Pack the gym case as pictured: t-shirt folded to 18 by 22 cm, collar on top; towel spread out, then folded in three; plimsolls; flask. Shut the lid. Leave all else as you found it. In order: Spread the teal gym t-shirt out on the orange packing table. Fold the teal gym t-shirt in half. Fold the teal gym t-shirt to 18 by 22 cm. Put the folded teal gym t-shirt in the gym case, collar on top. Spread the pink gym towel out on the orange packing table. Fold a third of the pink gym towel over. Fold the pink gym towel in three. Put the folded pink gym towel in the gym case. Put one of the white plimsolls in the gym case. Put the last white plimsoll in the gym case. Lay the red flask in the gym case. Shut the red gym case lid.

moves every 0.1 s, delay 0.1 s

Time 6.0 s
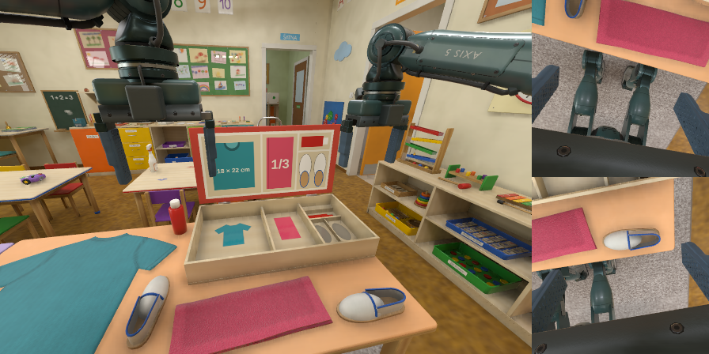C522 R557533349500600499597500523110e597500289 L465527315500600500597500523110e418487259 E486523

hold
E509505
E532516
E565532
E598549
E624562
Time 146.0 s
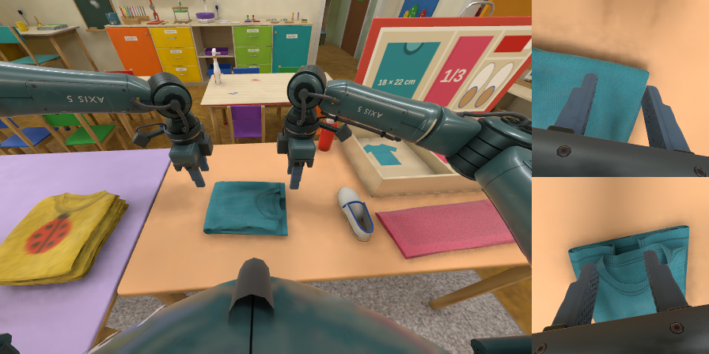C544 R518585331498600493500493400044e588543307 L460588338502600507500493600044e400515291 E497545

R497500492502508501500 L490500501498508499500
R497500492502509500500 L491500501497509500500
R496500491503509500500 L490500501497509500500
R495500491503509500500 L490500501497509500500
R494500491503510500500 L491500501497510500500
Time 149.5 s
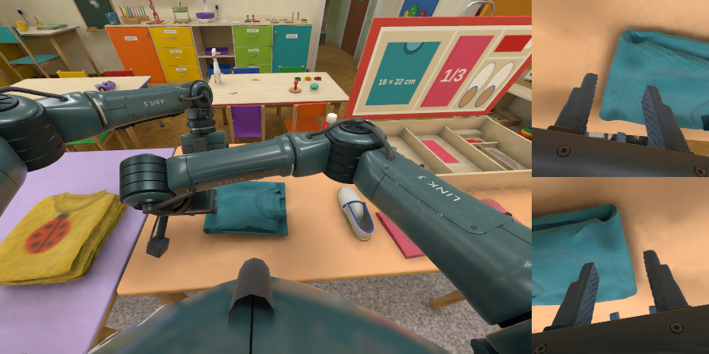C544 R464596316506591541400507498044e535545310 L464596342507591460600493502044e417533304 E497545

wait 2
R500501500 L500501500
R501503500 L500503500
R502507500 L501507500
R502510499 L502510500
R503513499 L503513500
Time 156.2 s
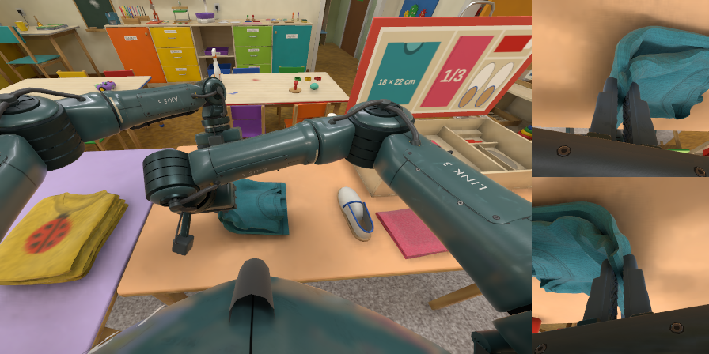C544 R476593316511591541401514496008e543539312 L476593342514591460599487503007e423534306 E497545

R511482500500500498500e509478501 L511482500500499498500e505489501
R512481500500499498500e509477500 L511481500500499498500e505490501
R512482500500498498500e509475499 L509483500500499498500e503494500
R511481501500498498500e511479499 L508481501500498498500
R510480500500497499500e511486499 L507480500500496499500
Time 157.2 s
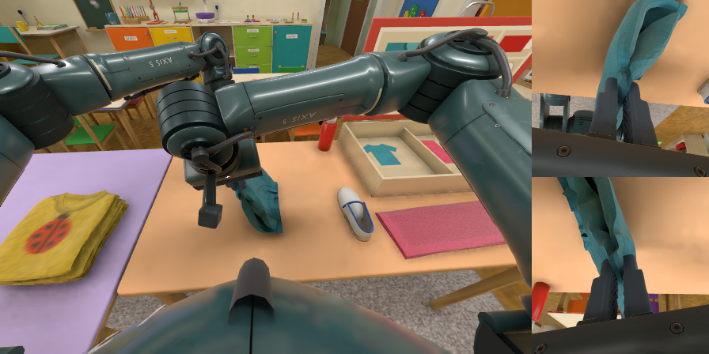C544 R489572316510590543403518484008e555519312 L485572342522590463597483516007e425525305 E497545

R510479501500494500500e518482495 L504479500500493500500
R510480501499493500500e518478493 L503480499500493500500
R509480502500491500500e519482493 L501481500500491500500
R508482503500488500500e520492495 L499482501500488500500
R507483505500486500500 L497483501500486499500
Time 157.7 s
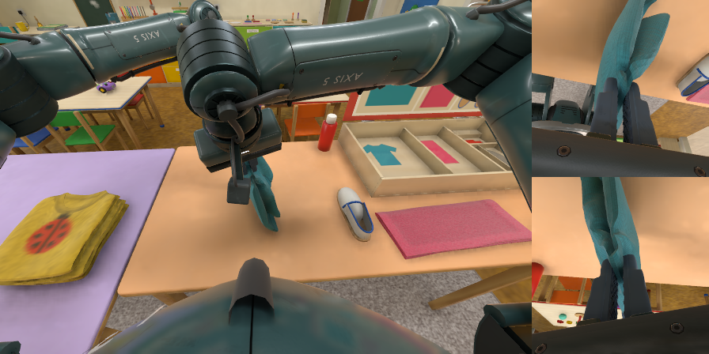C544 R494561317503590544406518470007e565511309 L486561342527590466594483530007e424519304 E497545

R507483506500486500500 L496482501500486499500
R507483507500486500500 L494483502500486500500
R506484509500486500500 L494485501500486500500
R505485510500486500500 L493486501499486500500
R505487510500487500500 L493486501499486500500
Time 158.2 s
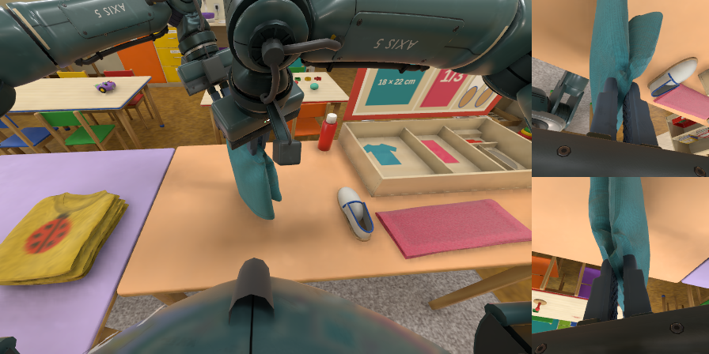C544 R497552321492590542418518446007e576510307 L484552343535590475583482554007e417515301 E497545

R505488509500487500500 L494488501500486500500
R504489509500486500500 L494489501500487500500
R504490509501486500500 L495490501500487500500e490490492
R504491508501487500500 L497491501500487500500
R503491508500487500500 L498491501501487500500
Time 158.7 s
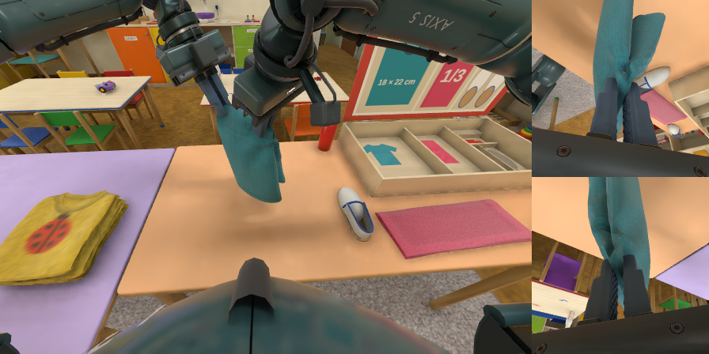C544 R500546326481590539434518427007e583512305 L481546344541590484566483573007e411511297 E497545

R503492508500487499500 L497492501501487500500
R503493508501488499500 L498492500501487500500
R502492508501488500500 L498493499500488499500
R502493508500488500500 L498493499500488499500
R503494508500488500500 L497494499500488500500
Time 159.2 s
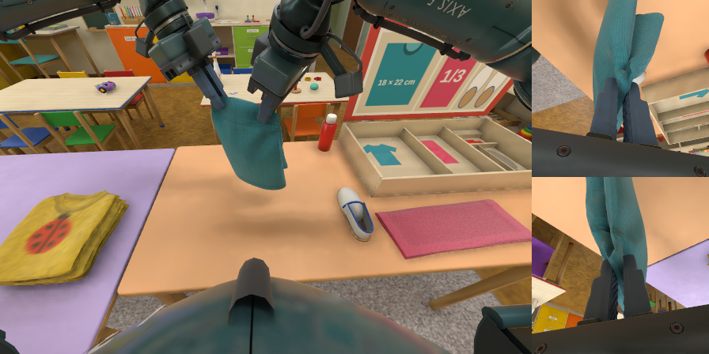C544 R501541330473590534453518414007e588514304 L479542344544590495548482586007e406508293 E497545

R503494507501489500500 L498494498501489500500
R502494507501490500500 L499494498501490500500
R502495507501489500500 L498494498500489500500
R502495507500489500500 L498495498500489500500
R502495507500490500500 L499496498500490500500
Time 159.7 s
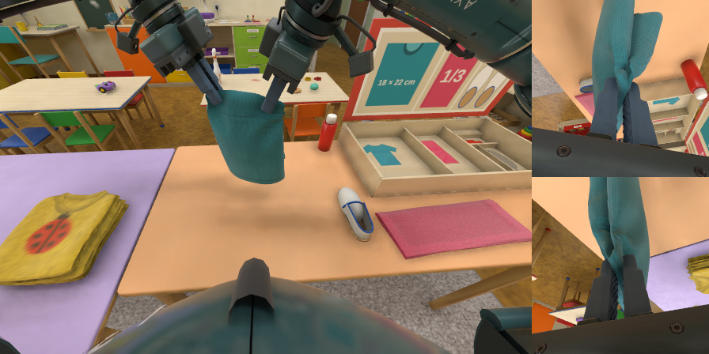C544 R503539334466590528472519406007e590517304 L478539343544590505528481594007e403505289 E497545

R501496507501491499500 L499496498500491500500
R501497507501491499500 L499496498501491500500
R501497507500491500500 L499497497501491500500e496492491
R501497506500491500500 L499497497500491499500
R501497506500491500500 L499497498500491499500
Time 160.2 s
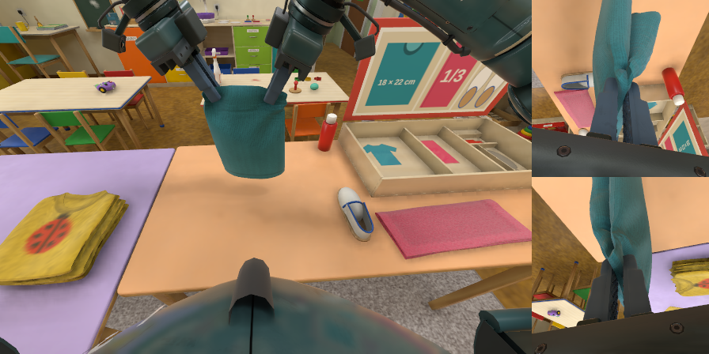C544 R503536338462590522488519403007e589518304 L478536341542590514512480597007e400502285 E497545

R501497507501491500500 L499498498500491500500
R501498507501492500500 L500498497500491500500
R500499506500492500500 L500498497501492500500
R500499505500492500500 L499498498501492500500
R500499504
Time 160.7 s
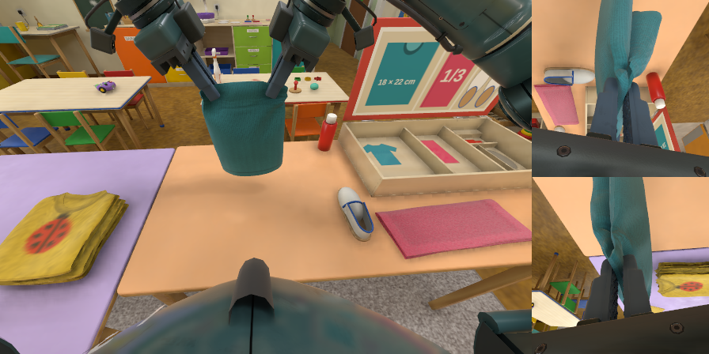C544 R503535341459590516504520402007e588519305 L478535340540589521496479598007e399499282 E497545

hold
L500500500
hold
hold
hold
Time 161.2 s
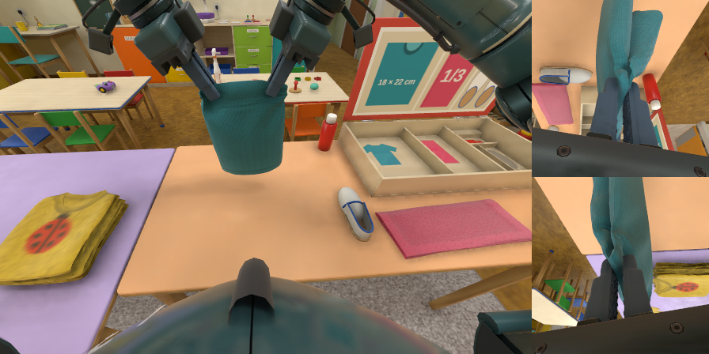C544 R503535342458590516507520402007e588520306 L478535340539589522493479598007e399498281 E497545

hold
R500500500500499500500
hold
hold
hold
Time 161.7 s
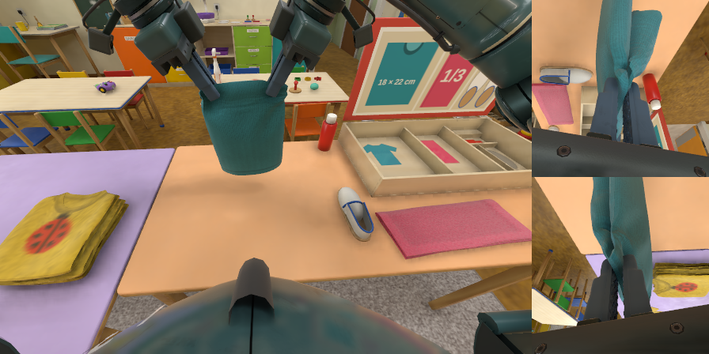C544 R503535342458590515507520402007e588520306 L478535340539589522493479598007e399498281 E497545

hold
hold
hold
hold
hold
hold
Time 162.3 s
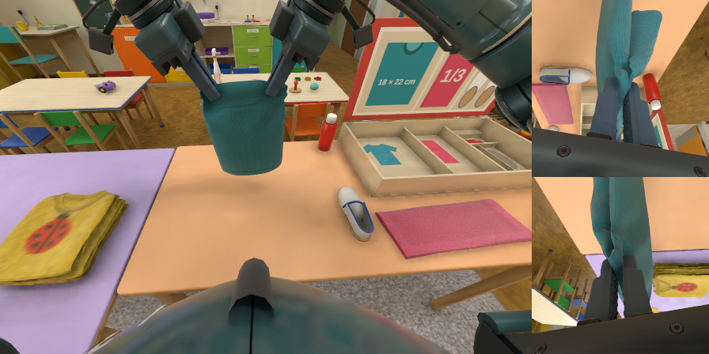C544 R503535342458590515507520402007e588520306 L478535340539589522493479598007e399498281 E497545

R500498500 L500498501
R500496501501500499500 L500496502500499501500
R500493503502500499500 L500494503501499501500
R501491505503500499500 L499491504502500501500
R501488506503500499500 L499488506503500502500
R500486507503501499500 L500486508503499502500
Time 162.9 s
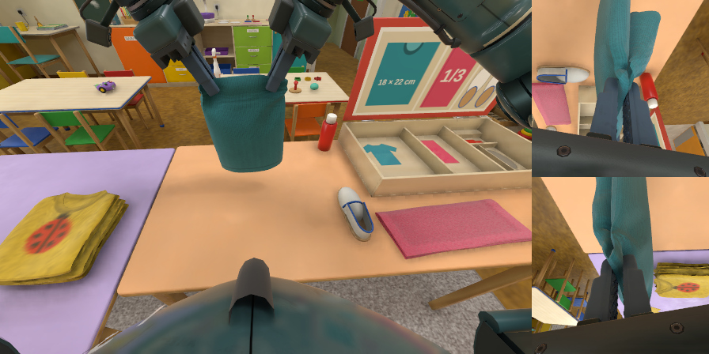C544 R504532343459590518507523403007e587518306 L477532341538589523493477597007e400497281 E497545

R500487506503501499500 L500487507503499501500
R500489505503500499500 L499489506502500501500
R500493504502500499500 L499492504502500501500
R500496503 L500496502
R500498501501500500500 L500498501
